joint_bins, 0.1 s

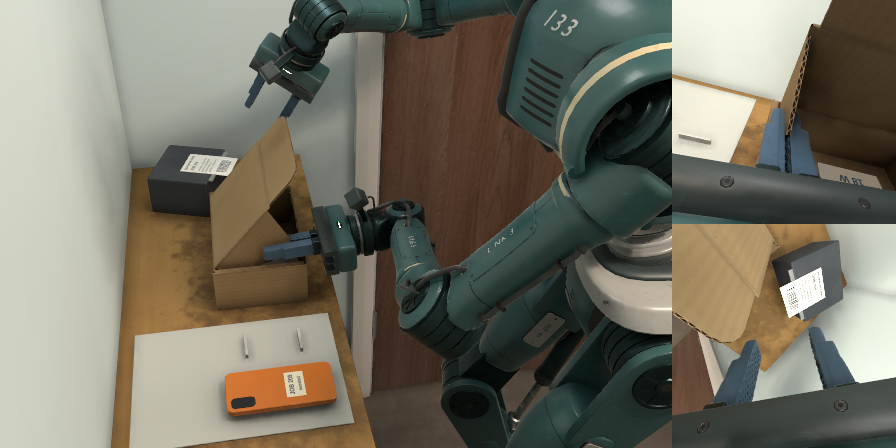R joints 50 47 -52 117 39 -101 -28, 494 -258 975, 45 -22 -86, 86 -15 49, 47. L joints 36 -1 -94 76 -46 -99 106, 467 -34 858, 97 25 -7, 25 -97 3, 2. Torso joints 432. Base. Camera 322 872 1571, 4 -81 -59, -100 -5 0

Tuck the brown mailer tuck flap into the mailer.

133 128 127 127 132 131 114 126 128 128 128 128 128 128 128 1 128 128 128 128
